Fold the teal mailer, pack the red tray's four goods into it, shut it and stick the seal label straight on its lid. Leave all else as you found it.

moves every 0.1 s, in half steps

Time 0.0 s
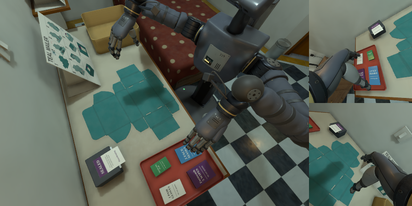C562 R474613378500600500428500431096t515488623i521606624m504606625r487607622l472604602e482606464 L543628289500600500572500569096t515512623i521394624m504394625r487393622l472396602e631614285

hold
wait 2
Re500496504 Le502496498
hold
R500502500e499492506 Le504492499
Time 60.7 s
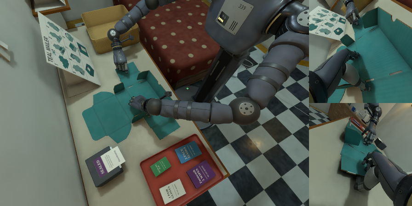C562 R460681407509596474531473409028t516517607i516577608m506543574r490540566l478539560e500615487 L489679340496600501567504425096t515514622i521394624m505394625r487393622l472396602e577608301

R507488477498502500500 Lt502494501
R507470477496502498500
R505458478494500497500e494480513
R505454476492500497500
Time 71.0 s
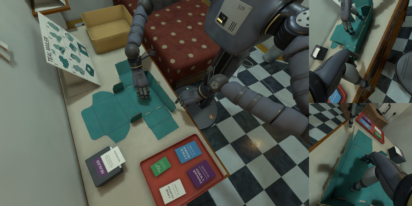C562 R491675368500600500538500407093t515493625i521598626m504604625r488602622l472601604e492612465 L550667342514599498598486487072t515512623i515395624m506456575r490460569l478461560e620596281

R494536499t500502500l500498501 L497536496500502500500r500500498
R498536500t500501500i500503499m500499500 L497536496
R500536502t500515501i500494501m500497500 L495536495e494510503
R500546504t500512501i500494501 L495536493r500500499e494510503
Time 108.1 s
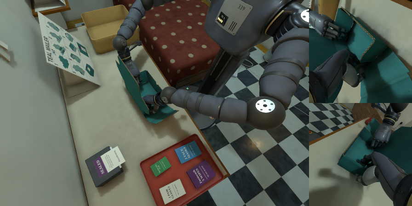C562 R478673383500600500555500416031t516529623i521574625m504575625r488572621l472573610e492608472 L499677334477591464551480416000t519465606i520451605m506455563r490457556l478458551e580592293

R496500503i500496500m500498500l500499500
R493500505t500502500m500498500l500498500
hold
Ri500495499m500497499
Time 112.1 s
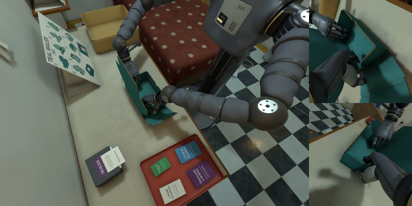C562 R477675384500600500555500416009t516542621i521565625m504565625r488564621l473563610e492609472 L500674334478591464551479417018t517476607i517430608m506457573r490460563l478460558e580591292

Ri499478492r500495498 L507420525510484501500t500501500i500499500r500500502
L506422535518472504500t499504500i499497500r500500502
L504438545526458505500t500501500i500499500l501501501
L506454551532450506500t500503500i500497500r500500501
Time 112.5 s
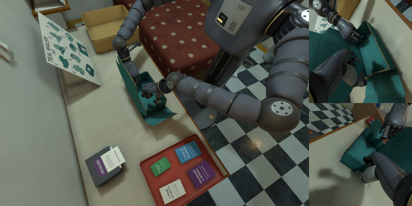C562 R477675384500600500555500416008t516542621i521565625m503564624r487563621l473563610e492609472 L501659343483595473571493430023t517480607i516427608m506457574r490460566l478461559e584588289

L505460553533448506500i500499500
L504462551533448506500t500503500i500497500e505530505
L504462551532448506500i500499500e501532508
L504466547530454506500t499502500i499497500e501540512
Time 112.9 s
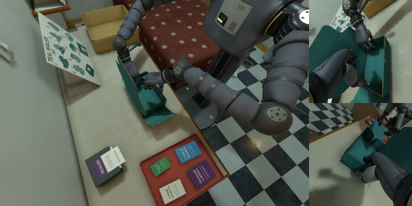C562 R477675384500600500555500416008t516542621i521565625m503564624r487563621l473563610e492609472 L502650354485598491592510461027t517482607i516424608m506457574r490460566l479461560e585594290

L505472541526460505500t499500500i500499500e498540514
L504478533522466505500t500501500i500498500
L503482525518474502500t500501500
L502488516510484501500
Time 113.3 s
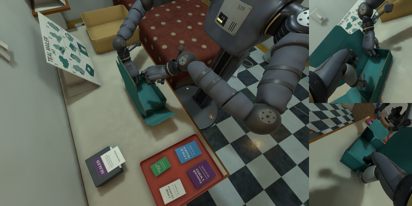C562 R477675384500600500555500416008t516542621i521565625m503564624r487563621l473563610e492609472 L503646361483599502597517485029t516483607i516422608m506457574r490460566l479461560e585602293

hold
Rt502525487m501490496
L500502498500500500500
hold
L500500500t500501501i500499502m500500501
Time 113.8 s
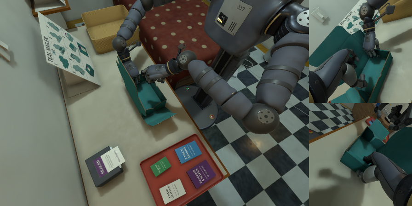C562 R477675384500600500555500416008t516542621i521565625m504564624r488563621l473563610e492609472 L503646362483599502598517486029t516484607i516422608m506457574r490460566l479461560e585602293

Lt501505509i500492511m499498514r500500503l500501502
Lt502514515i502482516m498485536r499497528l502504514
Lt500523514i503477512m498455546r496470552l498488540
Lt498522507i505483505m499447534r496445550l493455545
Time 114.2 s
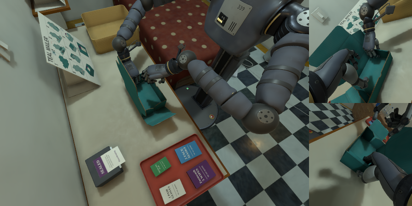C562 R477675384500600500555500416008t516542621i521565625m504564624r488563621l473563610e492609472 L503646362483599502598517486061t518498622i518403624m504441611r489456597l480464579e585602293

Lt500514501m500456514r498438525l491435525
Lt499505500i502498500m500476502r501463504l493450503
Lt499502500m500489500r501483498l499475494
Ll501492497
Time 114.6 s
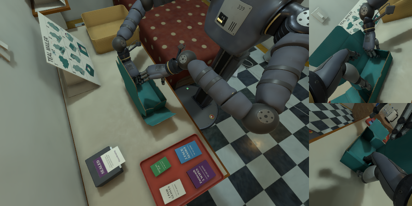C562 R477675384500600500555500416008t516542621i521565625m504564624r488563621l473563610e492609472 L503646362483599502598517486096t516512623i521394624m504395626r487396622l470399604e585602293

Rt502524488i499478491 Lt499499500i500501500m500500499r500498499
L500504514500494502500t500495501i500505501m500505500r500504499l501502501
L500508534499484508500t500494501i500506501m500505500r500505500l500504502
L500510552499476512500t500492501i500507501m500511500r500511500l500504502
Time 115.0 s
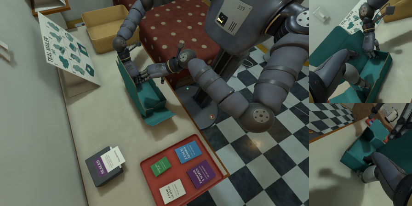C562 R477675384500600500555500416008t516542621i520565625m504564624r487563621l473563610e492609472 L502646365481598501598519492094t515507624i521399625m504398625r487398622l472400605e583605296

L499510558498474514500t500493500i500506500m500506500r500506500l500505502
L499510560500472514500t500488500i500512500m500511500r500511500l500505502e460546562
L499512558500472514500t500489500i500511500m500506500r500510500l500506502e459542567
L497510558498474514500t500487500i500511500m500512500r500512500l499506501
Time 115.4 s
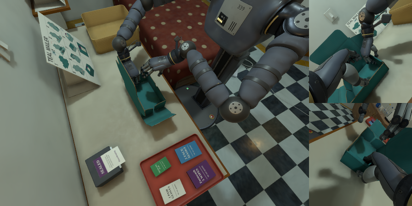C562 R477675384500600500555500416008t516542621i520565625m504564624r488563621l473563610e492609472 L502649377471596496595529511069t515495624i521412626m504410625r487410622l473411609e574616308

L497510560499474512500t500498500i500499500m500501500r500505500l499503500
L493512560499478510500t500488500i500505500m500504500r500504500l499502499
Rt501524489 L487514557499484508500t500497500m500504500r500504500l499497499
L480518550499490506500t500497500i500509500m500510500r500505500l500505498e474512559
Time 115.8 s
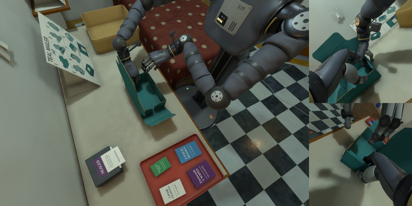C562 R477675384500600500555500416007t516542621i520565625m504564624r488562620l473563610e492609472 L499651389465593490589536526053t515485625i521418626m504415625r487418622l473416610e568623325

L478524546t500498500i500505500m500505500r500505500l500502499
L482528532i500504500m500505500l500503499
L490532517t500487498i500507499m500503499r500502500l500502500
L498524504t502474494i500514497m500507498
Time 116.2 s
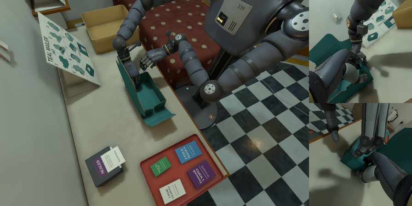C562 R477675384500600500555500416007t516542622i520565625m504564624r488562620l473563610e492609472 L496657396464593489589538528042t515481624i521425625m504423625r487422622l473420609e565625333

L500510500t500502500i500499500m500501500
hold
hold
hold
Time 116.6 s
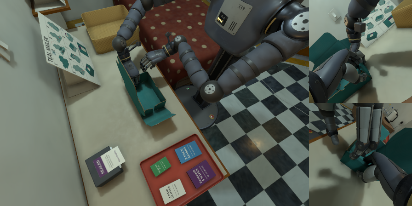C562 R477675384500600500555500416007t516542622i520565625m504564624r488562620l473563610e492609472 L496658396464593489589538527042t515481624i521425625m504424625r487423622l473421609e565626333

hold
hold
L504498500
L506496501
hold
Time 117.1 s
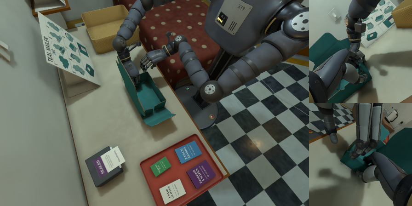C562 R477675384500600500555500416007t516542622i520565625m504564624r488562620l473563610e492609472 L496658397464593489589538527043t515483624i521424625m504424625r487423622l473421609e566626333

hold
hold
Rt501523489i500477491r500496499 L501506494500504500500
L501514488500508500500
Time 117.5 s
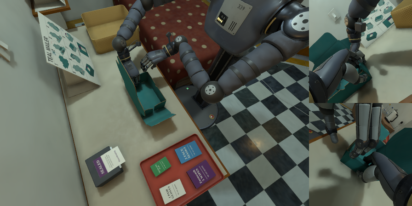C562 R477675384500600500555500416007t516542622i520564625m504564624r487562621l473563610e492609472 L496659396464593490589538526043t515483624i521424625m504424625r487423622l473421609e566626332

L500518486498510498500
L499518488498510500500
L501520492500506500500
L502520496e503502492
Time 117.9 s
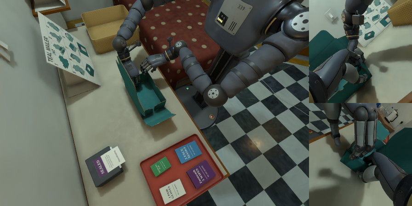C562 R477675384500600500555500416007t516542622i521564625m504563624r487562621l473563610e492609472 L496662394464593491590537521044t515483624i521424625m504424625r487423622l473421609e568626328

L502522496e502502496
Ri499479491r501496498 L502528496
Rt501524488i499478490m500491496r501496499l500498500 L503534494
L503542492m500502502
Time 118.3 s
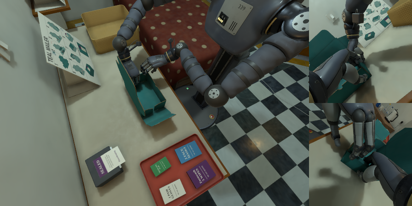C562 R478675385499600500555501416003t514543622i518561624m504561624r488560620l473562610e492609473 L497663394461591491589540520045t515483624i521424625m504421623r487423622l473421609e569626328

L501548490m500503503
L501552488m500505504
L499552488m500507505
L499550488m500508505
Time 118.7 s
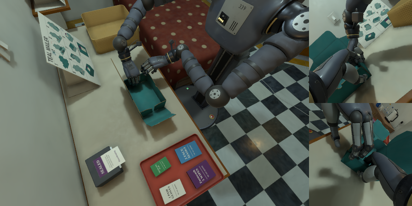C562 R478675385499600500555501416004t513543622i518561624m503561624r488560620l473561610e492609472 L497664394458590491588543519046t515483624i521424625m504419622r487423622l473421609e570627328

Lm500509506
R497500496t503519492i502482493m501494498 Lm500510506
R497496492500506498500t501507497i501494498m500498499r500499500 Lm500511506
R497492490500514498500t500499500i500501500m500501500r500501500l500501500 Lm500512505
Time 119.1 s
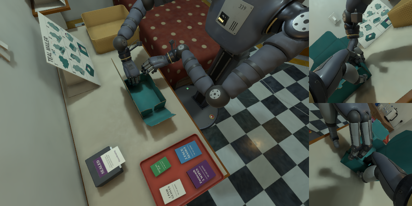C562 R478674384500600501552501415006t513540623i518560624m503560624r488560621l473561610e492609473 L497664394457590490588544519046t515483624i521424625m504419625r487423622l473421609e570627328

R495494489t500499499i499503500m500503500r500503500l500503500 Lm500512504
R495496491498504500500t500499499i499505500m500504500r500504500l500504500e496492501 Lm500513504
R493500493t500499499i499505500m500505500r500505500l500505500
Rt501492501i501505501m500504501r500505501l500508500 Lm500514503
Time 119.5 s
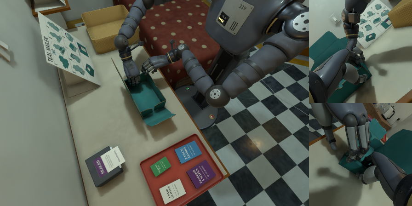C562 R478673383499600500549500413016t513535623i517566624m503565624r488565621l472566610e492608473 L498664394457590490587544519046t515483624i521424625m504420627r487423622l473421609e570627328

Rt502489501i503502501r500504501l500506500 Lm500514502
R492502497t502489501i503502501m500502501r500504501 Lm500515501
R492482499t501495501
R492456499t500497501i501502501m501503501r500503500l500502500 Lm500515500
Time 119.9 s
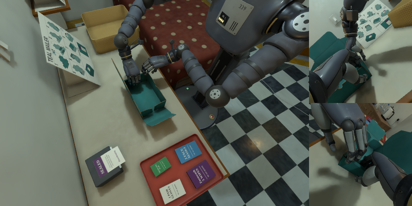C562 R478670383499600500549500413029t515524624i520568625m503568625r488569622l472571610e491607474 L497663394457590490587545519045t515483624i521424625m504421627r487423622l473421609e570627328

R492436499i501502500 Lm500516500
R490432503499500496500t500497500i501504500m500505500r500504500l500504500
R481454520487500490500t500495500i500506500m500506500r500505500l500505500 Lm500516500
R475482535478502485500t500497500i500503500m500503500r500503500l500503500 Lm501516499
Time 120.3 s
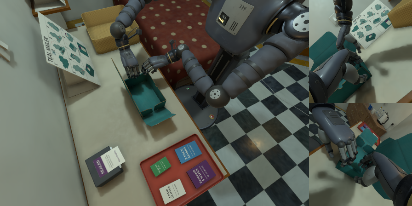C562 R477657386503600494549493413039t515520624i521574626m504574625r488574622l472576610e491602478 L497664394457590490588545519045t515483624i521424625m504421626r487423622l473421609e570627328

R476510533479502487500t500496500i500504500m500503500r500504500l500504500 Lm501517499
R481528520487500492500m500502500 L497552490
R489540507495500495500e506512503 L499542492
R492542499 L499532494m500517500
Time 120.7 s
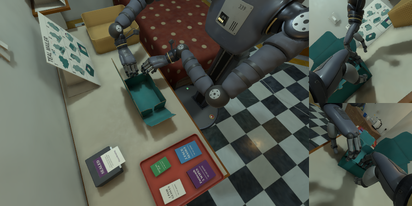C562 R475661389508598484547482414043t515518624i521576626m504575624r488577622l472579610e494605484 L497663393458590490588543519045t515483624i521424625m505422626r487423622l473421609e569627327

R494542497 L497522496
R494550501 L497516496
R494550503m499503503 L497518496m500516497
hold
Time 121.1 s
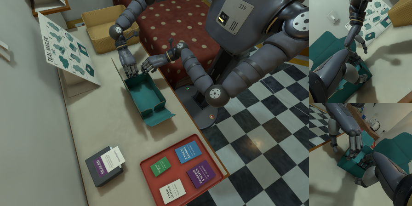C562 R475662389509598481548479415043t515518624i521576625m505575622r488577622l472579610e494607483 L497663393460591490589541520044t515483624i521424625m504424628r487423622l473421609e569627327

Rm498503505
Rm498504506 Lm500515495
L499516496e498498500
Rm498503506 L501494494m501514494e495490495
Rm498504507 L502468486e494484487
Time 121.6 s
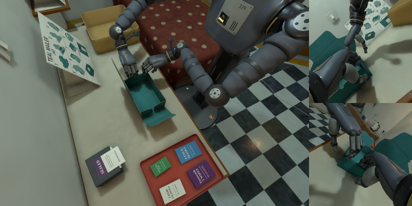C562 R475662389509598480548478415043t515517624i521576625m505575622r488577622l472579610e494607483 L498662393462592491590539520039t515483624i521424625m504434624r487423622l473421609e568626327

L511448461m500499499e505478462
Ri499501501m497506507 L522446436500502496500t500499500m500490503r500501500e520470436
Rm497506507 L525458416493512493500m500488503e531456413
Rm497506507 L517470411485528490500i500501500m500492502r500502500l500501500e538440402
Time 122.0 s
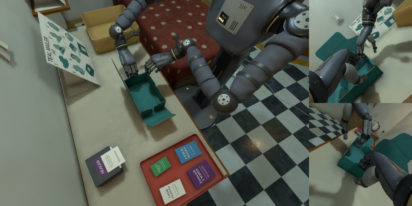C562 R475662389509598480548478415043t515517624i521576626m504574623r488577622l472579610e494607483 L503651382464593491592537516041t515482624i521424625m504428625r487423622l473421609e572619314

L504486418478542485500t500499500e538426406
Ri500502500m497507507 L491496430474552481500r500502500l500502500
L486500438472556478500t500495500i500502500m500502500
R494550503 L483502439470556478500t500498500l500502500
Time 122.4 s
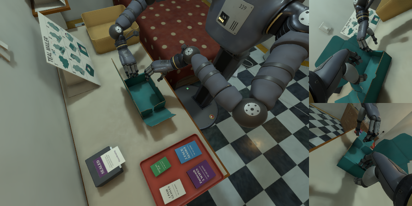C562 R475662389509598480548478415043t515517624i520577626m504574624r488577622l472579610e494607484 L505648367471594484594525477040t515481624i521425625m504425625r487425622l473423609e579602297

Ri501500500m497508507 L483502439470556480500t500494500i500504500r500501500
Rm497509506 L485502440472558480500t500501500i500501500m500499500r500502500l500502500e510400467
L485502440472558480500t500496500i500502500m500501500
Ri500499499m497510506 L486502438472556480500t500501500m500499500r500502500l500502500
